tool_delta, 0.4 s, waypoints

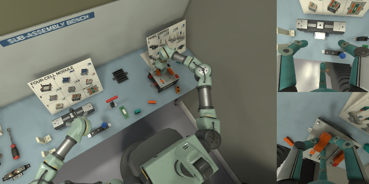R 268 1071 662, 0 100 0, 85 0 52, 31, tips 0 -20 149, 21 14 148, -21 13 148. L -254 982 212, -27 92 29, 43 -15 89, 92, tips 0 54 147, 46 -27 147, -46 -27 147. Base. Camera 1218, 9 91 40, 99 -10 0

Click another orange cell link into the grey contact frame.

R500500516502501500485t500526486i490480492m510481493 L500500500500500500501t500500500i501499500m499499500 B500500500
